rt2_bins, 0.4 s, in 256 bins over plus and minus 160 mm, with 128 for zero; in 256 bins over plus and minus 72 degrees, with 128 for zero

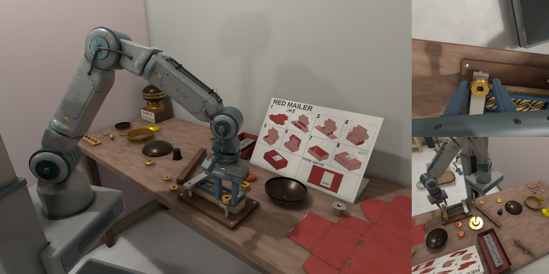R 124 -514 83, 0 1 -100, 21 98 1, 37. Base. Camera -451 -653 528, 87 29 -40, 31 -95 -3

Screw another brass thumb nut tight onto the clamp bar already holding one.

0 128 128 128 128 127 207 168 128 128 128
